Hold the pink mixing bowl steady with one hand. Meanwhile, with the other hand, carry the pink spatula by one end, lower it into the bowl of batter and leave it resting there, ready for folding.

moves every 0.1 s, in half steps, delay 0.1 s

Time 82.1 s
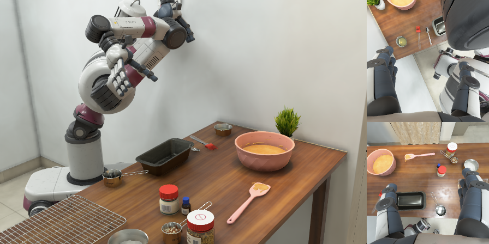C521 R460591575559570459443500418126t500425645i523574647m500574647r477574647e485563651 L488574678514595471410500457126t500576645i523426647m500426647r477426647e475564761

hold
Ri500503499r500503499
Ri500511495r500511495
Ri500517491r500517491
Ri500519489r500519489
Ri500517489r500517489
Ri500512491r500512491
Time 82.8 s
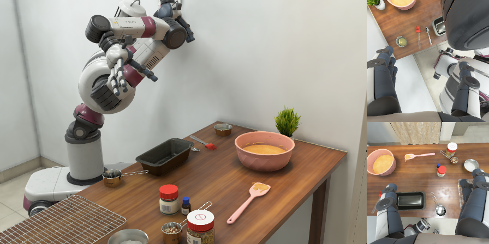C521 R460591575559570459443500418126t500425645i523591638m500574647r477591638e485563651 L488574678514595471410500457126t500576645i523426647m500426647r477426647e475564761

Ri500509493r500509493
hold
Rt500501500m500499500 Lt500499500i500501500m500501500r500501500
R497514481499492507500t500509500m500491500 L504514486498486501500t500491500i500509500m500509500r500509500
R493538449500478516500t500512500m500488500 L509534466496466500500t500488500i500512500m500512500r500512500
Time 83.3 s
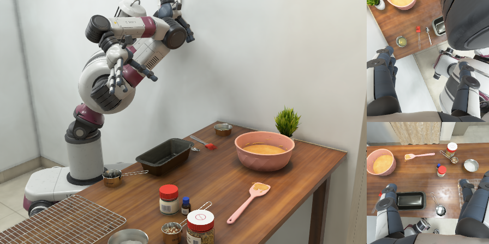C521 R460591575559570459443499418126t500425645i523603629m500573647r477603629e485563651 L488574678514594471410500456126t500575645i523427647m500427647r477427647e475564761

R499560421499466523500t500511500m500489500 L516550449494452501500t500489500i500511500m500511500r500511500
R509572411498460526500t500509499m500490499 L521556446491448500500t500491500i500511500m500511500r500511500
R529576414498456526500t500508499m500489499 L526562447489446501500t500493500i500511500m500511500r500511500
R544578417497456524500t500507500m500489500 L533566446487448500500t500494500i500511500m500511500r500511500
R558580422496458522500t500506500m500488500 L538568444485450501500t500494500i500511500m500511500r500511500
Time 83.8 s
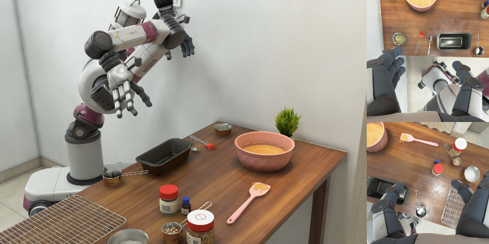C521 R464608556553582478475490404097t500440645i523603629m500554646r477603629e485560631 L493589665526593473438495422098t500560646i523445647m500445647r477445647e476564755

R569576429497460520500t500507500m500487495 L543572445482450500500t500493500i500511500m500511500r500511500
R577572436498460517500t500508500m500488492 L548576445479450502500t500492499i500511500m500511500r500511500
R582572441499462514500t500509500m500487485 L551578443476452501500t500491499i500504500m500504500r500505500
R586572445499462512500t500509499m500489488 L555580446476454501500t500490500i500505500m500505500r500505500
R591570449499462512500t500509496m500490492 L559580448474456502500t500490500
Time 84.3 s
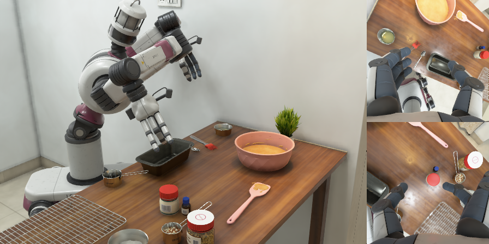C521 R482628538544590495514488402067t500449645i523603629m500534636r477603629e490569614 L506608650537588471478478405075t500551645i523458647m500458647r477458647e479569746

R595568454498464510500t500509492m500497497 L560580450472460503500t500501500i500501500m500501500r500501500
R597566457498464510500t500509489m500496499 L563580453470462503500t500497500i500504500m500504500r500504500
R597566460498464510500t500513487 L564580455468464503500t500496500i500501500m500501500r500501500
R597566462499464507500t500511490 L565582456467466506500t500496500
R599566465499464507500t500508495m500499500 L565580461465468507500t500496500
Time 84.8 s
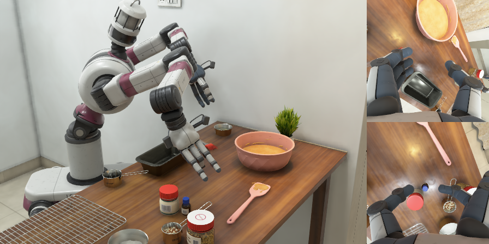C521 R507646527534594509547492412043t500466633i523603629m500527631r477603629e494583602 L522629637545581464513454412065t500544645i523462647m500462647r477462647e485579738

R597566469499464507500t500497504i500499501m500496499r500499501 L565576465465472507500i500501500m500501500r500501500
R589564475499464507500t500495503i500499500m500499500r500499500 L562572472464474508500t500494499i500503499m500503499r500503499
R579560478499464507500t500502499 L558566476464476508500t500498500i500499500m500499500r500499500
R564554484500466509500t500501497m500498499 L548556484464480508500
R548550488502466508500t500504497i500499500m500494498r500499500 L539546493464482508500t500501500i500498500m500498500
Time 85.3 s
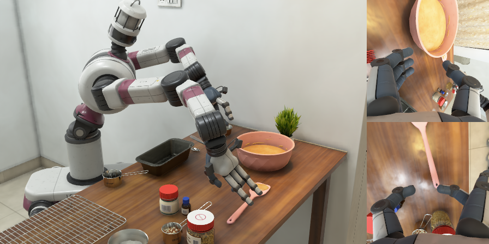C521 R530662520521596519574497432039t500468631i523599632m500525630r477599632e492600586 L538648629550572451536432437060t500540645i523463647m500463647r477463647e490596734

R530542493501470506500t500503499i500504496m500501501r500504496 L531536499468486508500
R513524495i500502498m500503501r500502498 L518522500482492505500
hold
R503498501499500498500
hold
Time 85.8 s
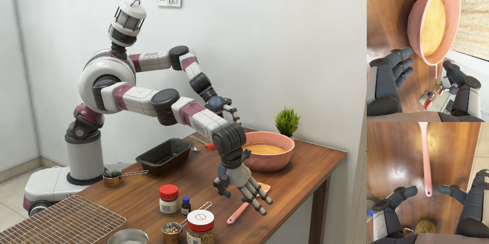C521 R535669519514596523584501445037t500471629i523596635m500525630r477596635e484612573 L544654628551565443544424453062t500541645i523461647m500461647r477461647e493606737

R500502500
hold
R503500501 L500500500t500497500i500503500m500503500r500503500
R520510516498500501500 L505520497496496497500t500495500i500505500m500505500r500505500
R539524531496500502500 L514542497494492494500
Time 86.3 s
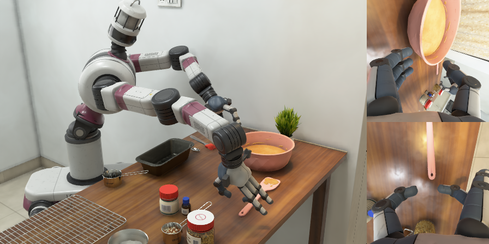C521 R536669520514596522584500445037t500472629i523596635m500526630r477596635e484612573 L544655628551564443544423453060t500540645i523462647m500462647r477462647e493606737

R544542536495500503500 L521552500494490492500t500495500i500505500m500505500r500505500
R535554527495500503500 L523550501494490492500t500495500i500505500m500505500r500505500
R520558517496502502500 L523542501494492494500t500495500i500505500m500505500r500506500
R509554509 L524534503t500495500i500505500m500505500r500506500
R505544504 L522526502499498498500t500495500i500505500m500505500r500506500
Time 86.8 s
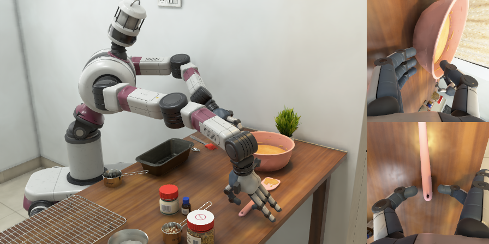C521 R544682526512597519583500445037t500472629i523596635m500526630r477596635e489617579 L549667628559558444543419461047t500533645i523469647m500469647r477470647e494616735

R501532502r500505496 L515520503499500498500t500495500i500505500m500505500r500506500
R499528503r500504497 L510514502t500495500i500505500m500505500r500506500
Rr500503497 Lt500494500i500505500m500505500r500506500
Rr500503497 Lt500494500i500505500m500505500r500506500
Rt500500501i500507494m500498500r500499500 Lt500494500i500505500m500505500r500506500
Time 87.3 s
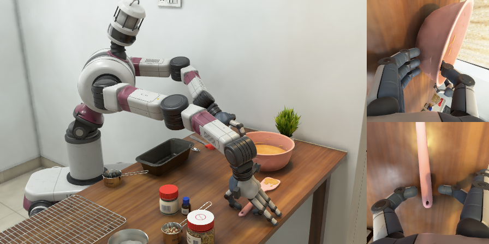C521 R544685527514598517583498445037t500472627i523596635m500526629r477603629e490620581 L552670629560557444542418461033t500527645i523476647m500476647r477478647e493619735

Rt500502501i500505496m500495500r500497502 Lt500494500i500505500m500505500r500506500
Rt500505500i500501499m500491498r500493506 Lt500497500i500505500m500505500r500506500
Ri500496503m500491498r500490508 Lt500500499i500505500m500505500r500506500
Ri500493505m500495499r500490509 L506502494t500501500i500505500m500505500r500506500
Rt500498503i500506495m500507503r500498502 Li500505500m500505500r500506500
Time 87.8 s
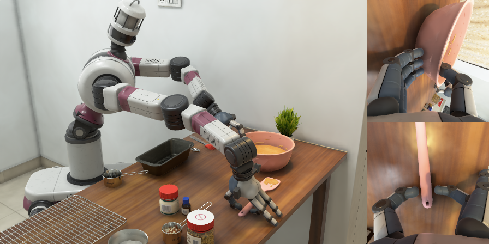C521 R544685527514598517583498445026t500475626i523596635m500518627r477602629e491620581 L552670629560557444542418461022t500523645i523483647m500483647r477486647e493619735

Rt500496504r500498502 L504502495i500505500m500502500r500506500
Rt500495504r500499501 Li500499500m500500499r500503500
Rt500494505m500505502r500501499 Lt500495498i500502499m500502499r500503498
R496518502505500504500m500505502r500499500 Lt500493498i500503499m500503499r500503498
R496516502t500503503m500497502r500499500 Li500503499
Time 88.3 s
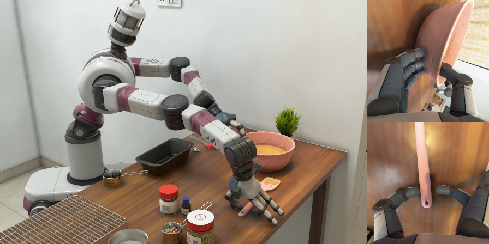C521 R544685527514598517583498445030t500476627i523602629m500523629r477603629e491620581 L552670628560558444543418461019t500522645i523486647m500486646r477490647e493619734

R496514502t500504503 Li500503499r500504499
R498512501 Lt500495498i500504498m500504499r500504498
R499510503t500503501m500496501 Lt500494498
R498508501m500496501 Lr500504498
Rt500499501m500496501 Lt500493498
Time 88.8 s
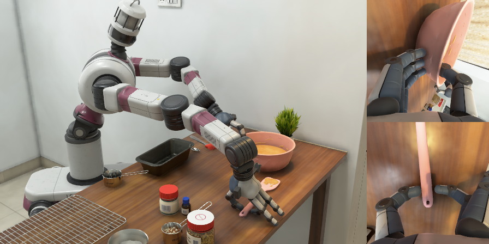C521 R544685527513598517583499445023t500479628i523603629m500520630r477603629e491620580 L553670628559558444543418461017t500521644i523487646m500486646r477491646e493619734

Rt500497501m500496501
Rm500496501 Lm500504498
Rm500495501 Lm500505498
Rm500495500 Lt500493498
Rm500495500 Lt500492498i500504499r500504499
Rt500503500m500496498 Lt500491497m500505498
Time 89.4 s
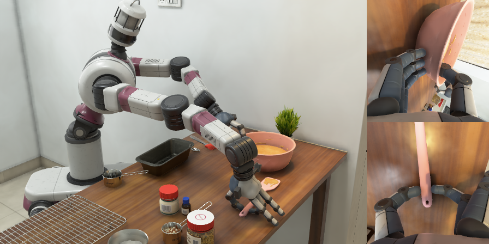C521 R545685526513598517583498445018t500478628i523603629m500513630r477602630e490620580 L553670628559558444543419461016t500521644i523487646m500487646r477491646e493619734

R496504502t500511496i500497502m500486491r500498502
R496492502t500518491i500494505m500477482r500495505
R497474504t500519489i500494505m500475480r500492507
R496454505t500520488i500494505m500473479r500491507
R497436506t500517490i500494505m500475483r500493506
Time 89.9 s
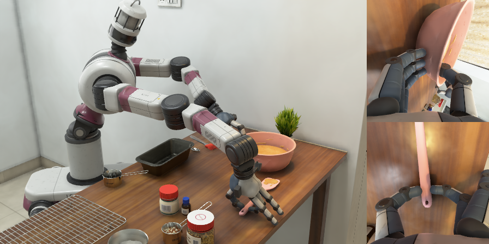C521 R544683527513598518583499445013t500480628i523598633m500511630r477598633e491618581 L553670628559558444543419461015t500520644i523487646m500488645r477492646e493618734

R498422508t500514493i500493505m500480488r500493505
R498416510t500514492i500493505m500478486r500494504
R496416514t500516490m500476482r500497502
R497422515t500518488i500495503m500473479
R498430517t500520487i500497502m500471476
